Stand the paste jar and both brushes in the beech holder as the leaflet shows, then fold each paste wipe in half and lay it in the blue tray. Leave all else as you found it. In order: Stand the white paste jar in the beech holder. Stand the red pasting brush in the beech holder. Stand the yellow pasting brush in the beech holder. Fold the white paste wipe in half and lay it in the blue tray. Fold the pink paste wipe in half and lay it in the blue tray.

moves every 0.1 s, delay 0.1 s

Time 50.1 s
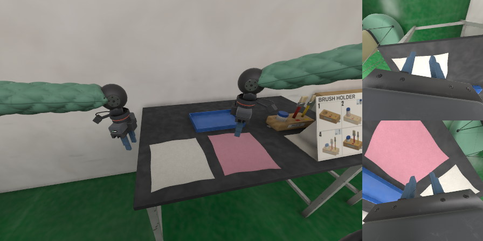C533 R558590362500600500463500407036e663493301 L449600354508600499513500599037e335525293

R445520500500474500500 L540509495500482504500e535490536
R441523500500472501500 L540513495500482504500e538493537
R444526500500473501500 L536518495500484504500
R453531500501478501500 L525523496500489502500
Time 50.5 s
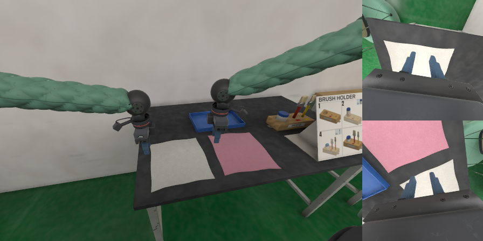C533 R535599363501600499501499400036e642484322 L467605353502600500487500599037e349519307

R465536499501484501500e459512544 L512526497500494501500
R479538498500490501500e480531539 L504528497
R491536499e492534531 L502527498
R499527500 L501519499
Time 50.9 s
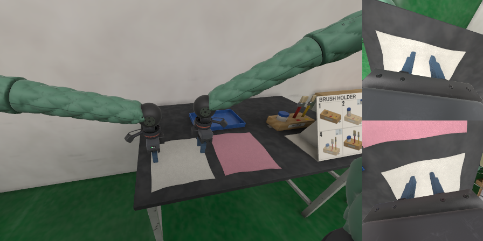C533 R523615363501600499521499402036e626488340 L472617352500600500479500598037e358522315

R500517499 L500512498
R499507498 L498505498
hold
L499499499
